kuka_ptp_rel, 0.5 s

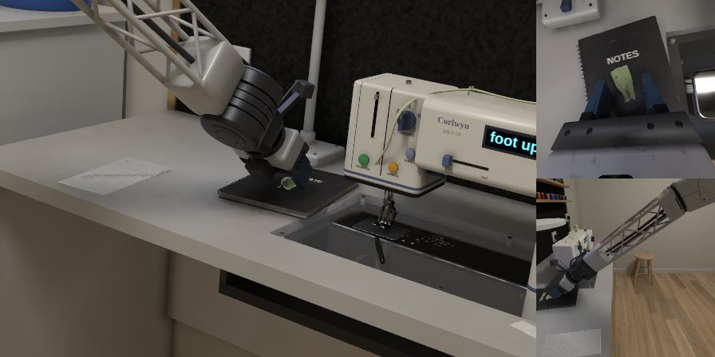R joints -74 44 18 67 -102 -14 -89, 316 1170 799, -3 76 -65, 100 3 0, 48. Camera 1026 41 1213, -52 79 -31, 82 57 9

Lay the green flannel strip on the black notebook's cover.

PTP_REL {A1 0.65, A2 -5.61, A3 0.12, A4 5.16, A5 -1.08, A6 -0.57, A7 0.74}
GRIP(94.0)
